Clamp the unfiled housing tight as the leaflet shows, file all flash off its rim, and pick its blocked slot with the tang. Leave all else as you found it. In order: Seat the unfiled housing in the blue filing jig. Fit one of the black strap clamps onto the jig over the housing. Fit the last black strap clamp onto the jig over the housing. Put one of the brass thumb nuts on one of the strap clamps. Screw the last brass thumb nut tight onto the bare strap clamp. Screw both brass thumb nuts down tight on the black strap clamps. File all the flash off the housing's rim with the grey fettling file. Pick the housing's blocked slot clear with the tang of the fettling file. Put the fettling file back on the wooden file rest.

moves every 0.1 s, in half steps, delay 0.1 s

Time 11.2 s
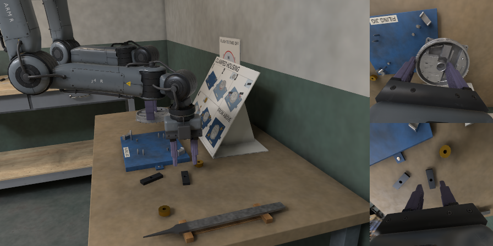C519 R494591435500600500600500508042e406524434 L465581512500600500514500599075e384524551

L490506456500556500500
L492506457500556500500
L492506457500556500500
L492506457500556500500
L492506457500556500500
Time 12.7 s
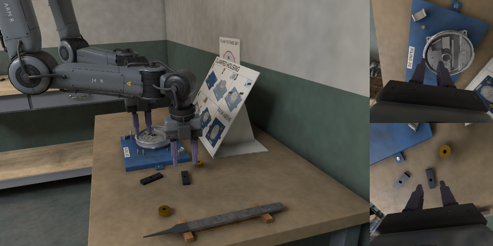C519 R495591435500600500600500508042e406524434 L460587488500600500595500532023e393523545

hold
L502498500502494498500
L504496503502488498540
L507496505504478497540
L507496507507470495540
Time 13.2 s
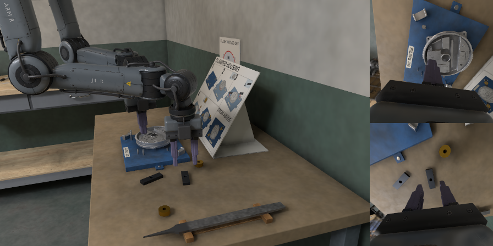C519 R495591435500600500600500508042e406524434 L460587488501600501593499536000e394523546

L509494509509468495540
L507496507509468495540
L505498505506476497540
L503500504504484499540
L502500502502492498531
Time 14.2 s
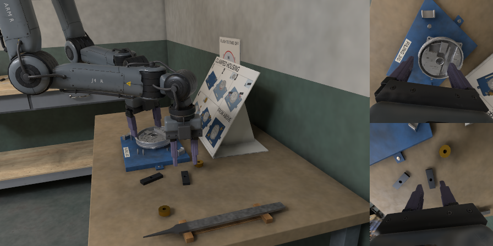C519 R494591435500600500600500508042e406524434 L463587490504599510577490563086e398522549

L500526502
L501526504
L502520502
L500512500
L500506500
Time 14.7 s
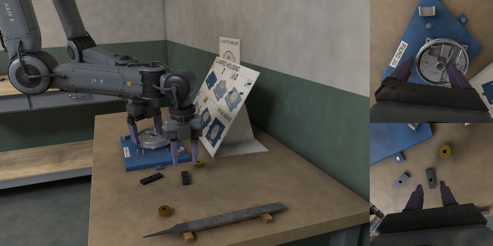C519 R495591435500600500600500508042e406524434 L463594491504599510577490563086e399522549

L500502500
hold
L500500500500500500460
L500500500500500500460
L500500500500500500460
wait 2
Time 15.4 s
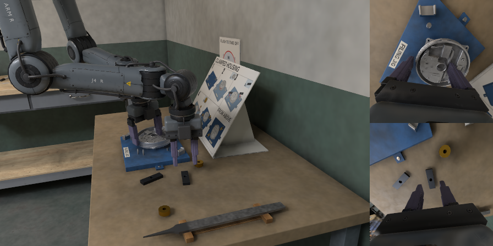C519 R495591435500600500600500508042e406524434 L463594491504599510577490563086e399522549

L500500500500500500460
L500500500500500500490
L500500500500500500490
L500500500500500500490
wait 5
L500494500
L500486500
L500478498498506500500
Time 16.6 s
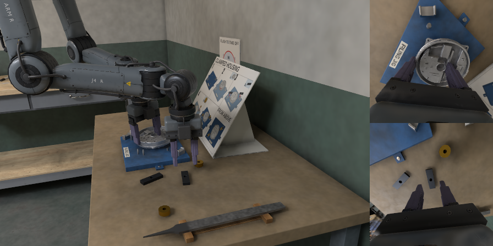C519 R494591435500600500600500508042e406524434 L463594491504599510577490563075e399522549

L499474496498512502500
L495472493496522503500
L494472487494530503500
L490484487494536503500
L489496489493538505500
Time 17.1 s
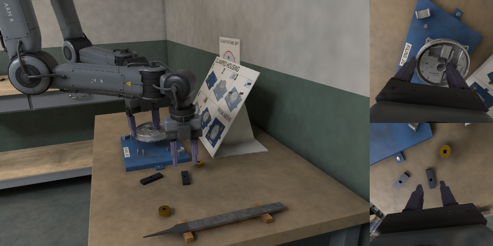C519 R494591435500600500600500508042e406524434 L462587489503600505588495547075e396522548

L491504489493532505500
L493508491496522503500
L497508496498512502500
L498508498500506500500
hold
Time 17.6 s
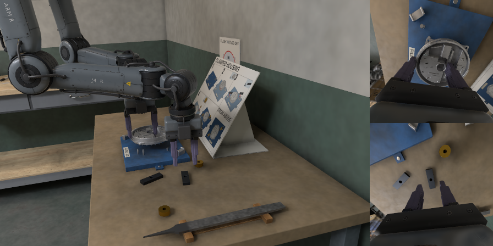C519 R494591435500600500600500508042e406524434 L460589487500600500597500525075e394522545

hold
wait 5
L502500502
L502502502498500500500
L502504500
L500508500
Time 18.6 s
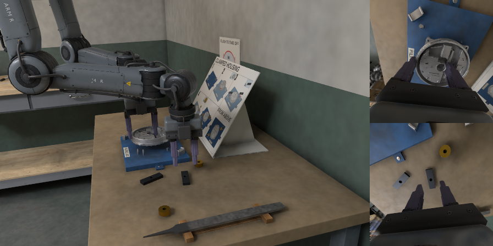C519 R494591435500600500600500508042e406524434 L460590487500600500597500525075e394522546

L500508498
L500508500
L502508500
L502508500
L502508500
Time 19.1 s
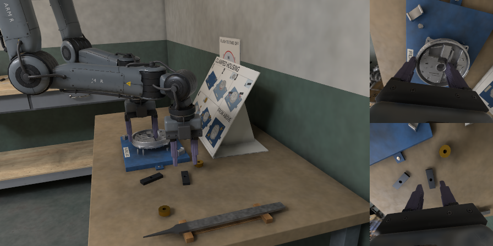C519 R494591435500600500600500508042e406524434 L460593487500600500597500525075e395522546

L500508500
L500508500
L500508500
L500506500
hold
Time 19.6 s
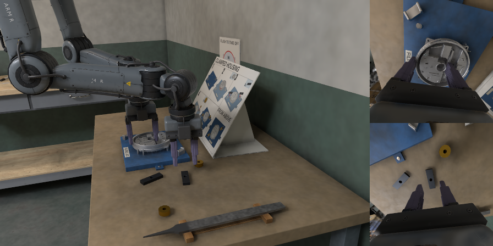C519 R494591435500600500600500508042e406524434 L460595487500600500597500525075e396522547

hold
L500498500
hold
hold
hold
L500500500500500500510
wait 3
R500502500 L500498500
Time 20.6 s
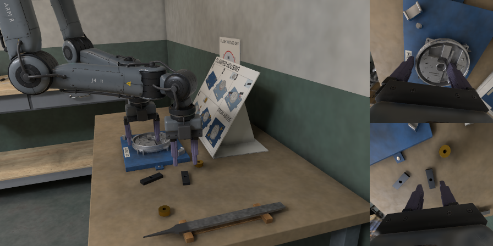C519 R495591435500600500600500508042e406524434 L460595487500600499597500525085e396522547

R500510502 L500492500
R500520502 L497484504500498500500
R498532502 L492472513500490500500
R498538502 L484464526500478500500
R498540502 L476460541500466500500
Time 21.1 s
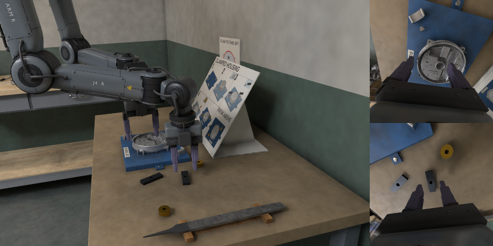C519 R494597436500600500600500508042e407523436 L459590489500600499595500531085e394523547

R500534502 L471460555502456500460
R500524502 L466460562502448500460
R500512500500500500460 L461462567500442500460
R498504500500500500460 L461464569500442500460
R500500500500500500460 L461466569500442502500
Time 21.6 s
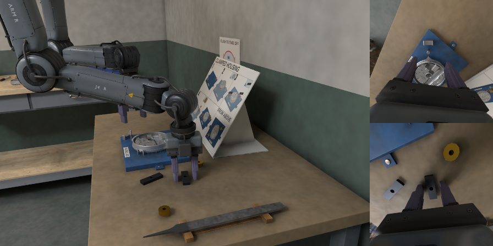C519 R494603436500600500600500508042e409523439 L449579505501600499571500571062e376524553

L461470567500442502500
R500500500500500500469 L461476567502444500500
L461482569502444500500
L461486569500442500500
L461488567500442500500
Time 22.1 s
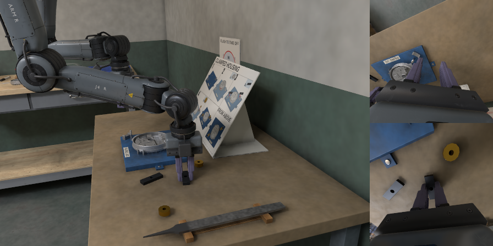C519 R494603436500600500600500508019e409523439 L439572524500600499523500597044e358520561

L463490568502444502500
L463492566502446502500
L466496558500452500500
L474502547500460500500
L482506532502472500500
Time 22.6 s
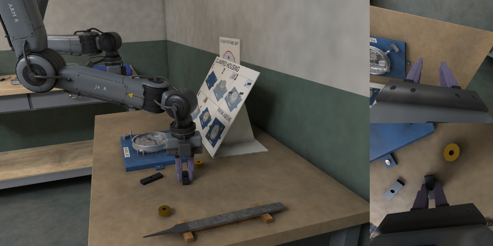C519 R494603436500600500600500508019e409523439 L429570542500600499472501596044e341513562

L489508519502486500500
L497508510500494500500
L500504500500498500500
hold
hold
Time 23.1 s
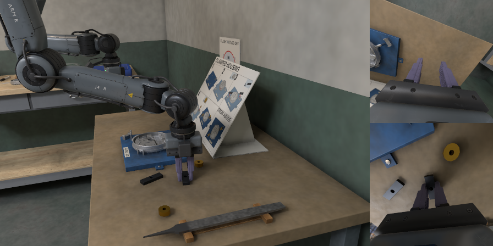C519 R494603436500600500600500508019e409523439 L427571545500600500462500592044e338511561

L500500500
R500498500
R500490500
R499480504500496500500
R498468516500488500500
R494458533500478500500
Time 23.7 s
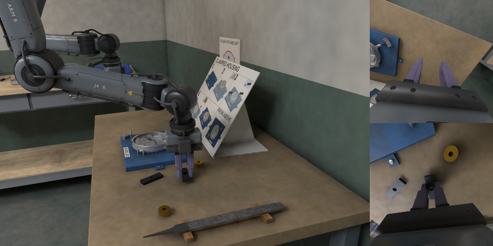C519 R494599438500600500599500513019e407523437 L427571545500600500462500593044e338511561

R487452555500466500500
R483452570500456500500
R479460580500448500500
R481470586500444500500
R481482586502444502500
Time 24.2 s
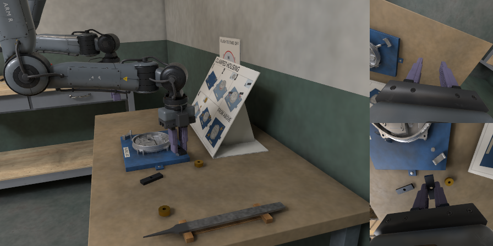C519 R490588455501600499587500549019e404524432 L427571545500600500462500593044e338511561

R482492576502448502500
R486500563500458500500
R490508543500472500500
R495510524502484500500
R498506512 L500500500
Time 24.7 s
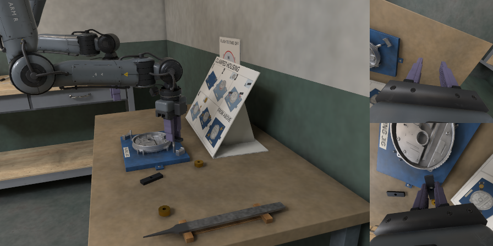C519 R486588472500600500562500578019e405524433 L427571545500600500462500593044e338511561

hold
R500500500500500500500
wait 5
R502500500
R502504500
R502506500500498500500
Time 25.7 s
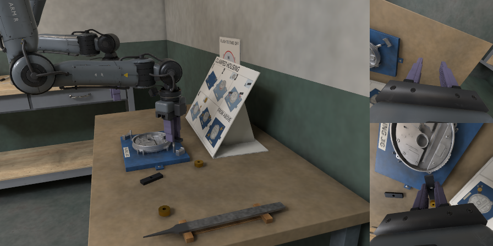C519 R486589472500600500561500579019e405524434 L427571545500600500462500593044e338511561

R500508500
R500508500
R500510500
R500510500
R500510500
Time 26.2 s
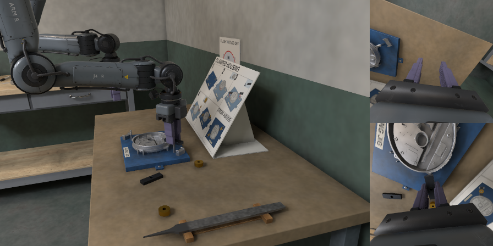C519 R486591472500600500560500580019e405524435 L427571545500600500462500593044e338511561

R500510500
R500510500
R500510500
R500510500
R500510500
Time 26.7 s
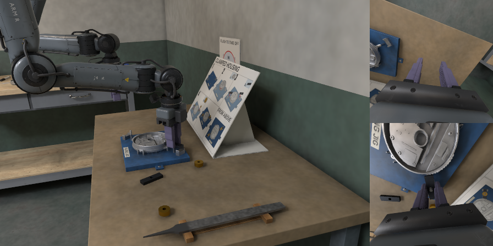C519 R486594473500600500560500580019e405524436 L427571545500600500462500593044e338511561

R500510500
R500508500
hold
hold
R500502498500500500515
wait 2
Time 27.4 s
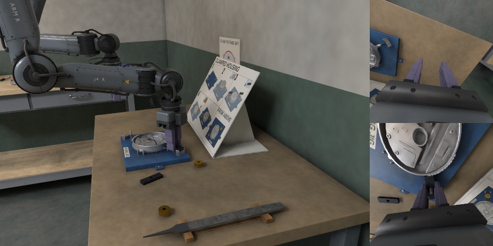C519 R486596472500600500560500580019e405523436 L427571545500600500462500593044e338511561

R500502500
hold
R500502500
R500498500
R500490500
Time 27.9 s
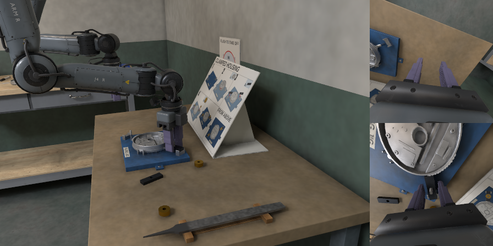C519 R486596472500600500560500580034e406524436 L427571545500600500462500593044e338511561

R500482500
R498472498500498500500
R497464492500492500500
R492464481500482500500
R488470470500470500508
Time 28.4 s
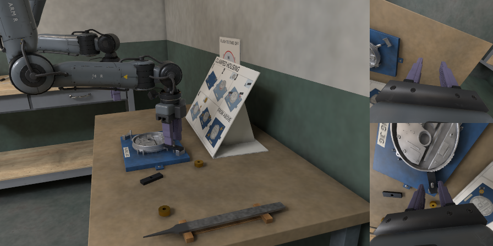C519 R485589471500600500556500583034e405524434 L427571545500600500462500593044e338511561

R483482459500458500500
R480490453500452500500
R476494449500448500500
R477498447500444500500
R479502447500444500500
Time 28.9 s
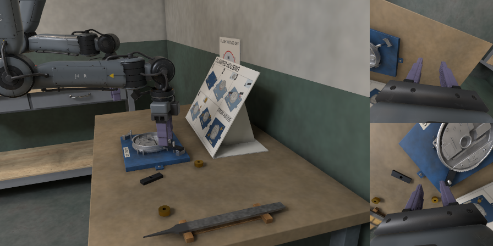C519 R479585457500600500510500599042e393523429 L427571545500600500462500593044e338511561

R479506447498446500500
R477510447498446500500
R477514447500446500500
R478516451500448500500
R482516455500452500500
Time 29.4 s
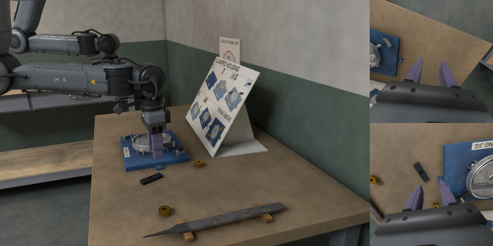C519 R474588444500600500463500593042e386522429 L427571545500600500462500593044e338511561

R485518464500462500500
R489518474498476500500
R494514487498488500500
R499510494500494500500
hold
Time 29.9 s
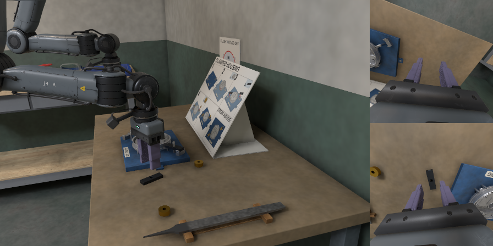C519 R470592437501600500440500580042e383522427 L427571545500600500462500593044e338511561

hold
hold
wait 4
R500508500
R500516500
R500526500
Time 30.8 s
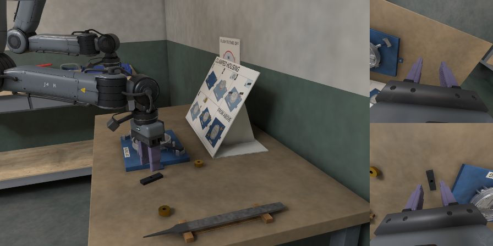C519 R470593437500600500440500580042e383522427 L427571545500600500462500593044e338511561

R500534500500500502500
R500536500
R500532500
R500524500
R500514500
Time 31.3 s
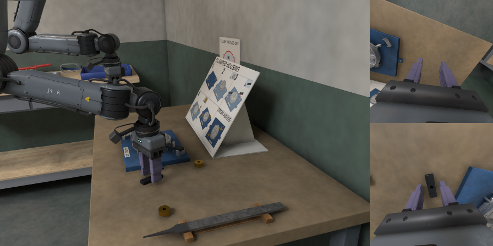C519 R470602437499600500440500580042e386522424 L427571545500600500462500593044e338511561

R500506500
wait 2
R500500500500500500460
R500500500500500500460
R500500500500500500460
hold
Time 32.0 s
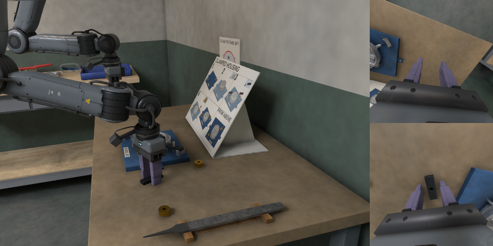C519 R470604437500600500440500580042e386522423 L427571545500600500462500593044e338511561

R500500500500500500462
hold
hold
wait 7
R500492502
R499484504
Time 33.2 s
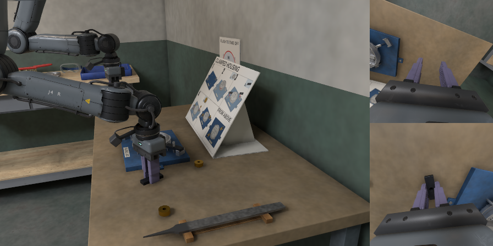C519 R470604437500600500440500580019e386522423 L427571545500600500462500593044e338511561

R496476512500506500500
R491468523500514500500
R482464542500524500500
R476464561500534500500
R472466577500542500500
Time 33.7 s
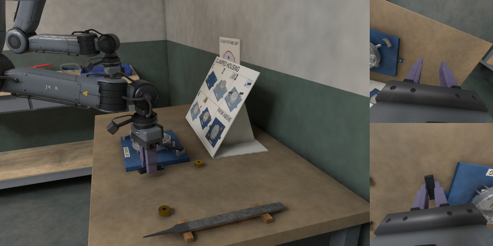C519 R468596442500600500449500586019e382521425 L427571545500600500462500593044e338511561

R469468585500548500500
R466470588500550500500
R468474591502550500500
R468480591502552500500
R466486592500552500500
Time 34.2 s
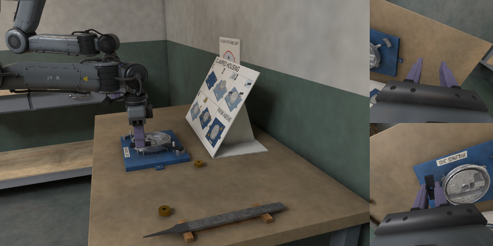C519 R460588466500600500492500600019e383521420 L427571545500600500462500593044e338511561

R464492592500552500500
R466498592502552500500
R466502590502550502500
R469504583502546502500
R475506567500538500500
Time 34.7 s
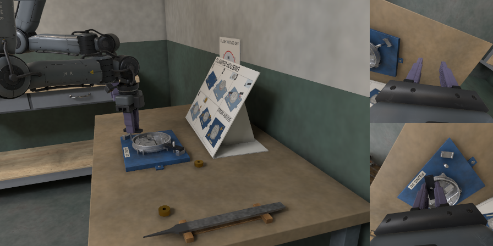C519 R450586491500600500541500591019e395523421 L427571545500600500462500593044e338511561

R482510548500528500500
R490510527502516500500
R494508513502506500500
R497506504500502500500
hold
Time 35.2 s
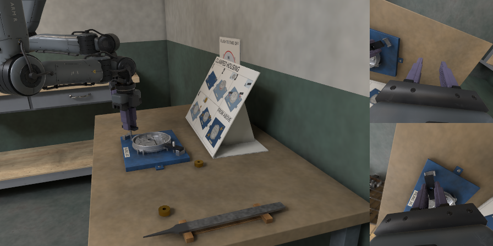C519 R446589503500600500561500579019e398524429 L427571545500600500462500593044e338511561

hold
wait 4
R500500500
R500502500500498500500
R502506500
R502508500
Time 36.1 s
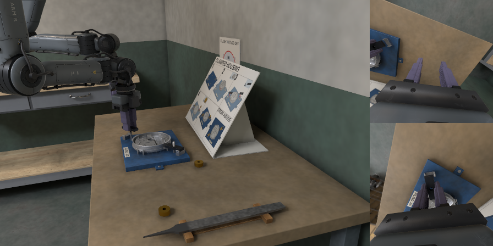C519 R446589503500600500560500580019e398524429 L427571545500600500462500593044e338511561

R500510500
R500510500
R500510500
R500510500
R500510498
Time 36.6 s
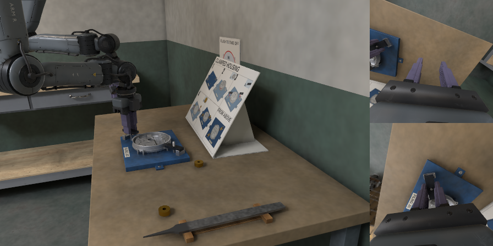C519 R446593503500600500560500580019e397524430 L427571545500600500462500593044e338511561

R500508500
R500508500
R500510500
R500512500
R500516500
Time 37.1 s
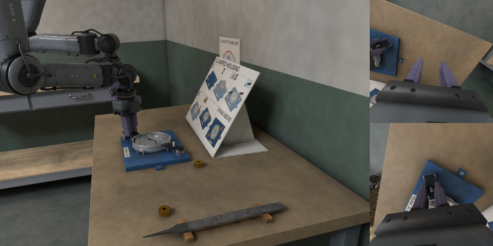C519 R446594503500600500560500580019e397524431 L427571545500600500462500593044e338511561

R500500500
hold
hold
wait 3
R500500498
R501502496
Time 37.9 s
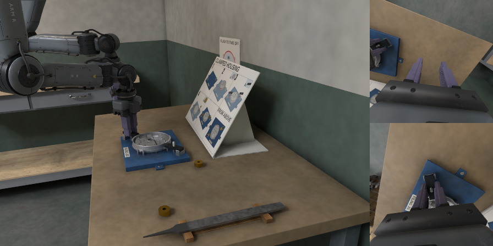C519 R446594503500600500560500580019e397524431 L427571545500600500462500593044e338511561

R502502498
R502500502
hold
R499500504
R497500504
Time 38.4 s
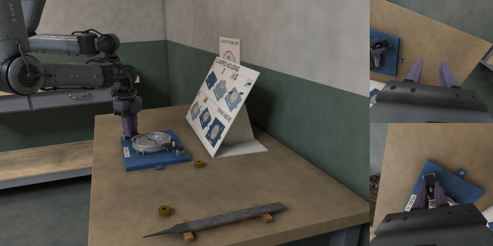C519 R446594503500600500560500580019e397524431 L427571545500600500462500593044e338511561

hold
R496498501
R496498499
R496500497
hold
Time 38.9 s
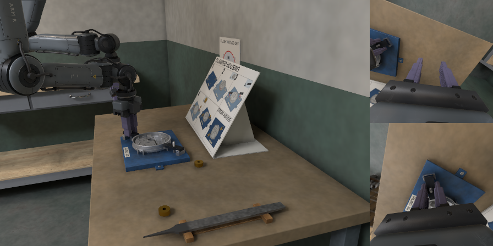C519 R446594503500600500560500580019e397524431 L427571545500600500462500593044e338511561

hold
R500500500
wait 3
R500504502
R500506500
R500508500
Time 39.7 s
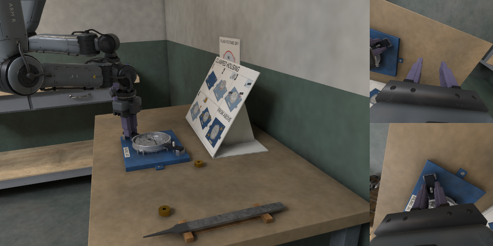C519 R446595503500600500560500580019e396524431 L427571545500600500462500593044e338511561

R500508500
hold
hold
R500500500500498500515
hold
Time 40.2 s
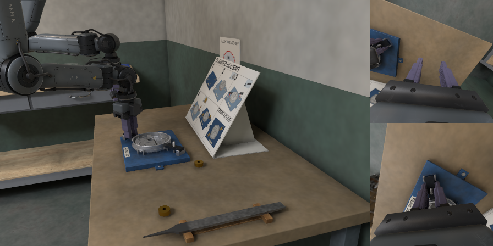C519 R446596503500600500560500580019e396524432 L427571545500600500462500593044e338511561

hold
hold
hold
R500492500
R500484500
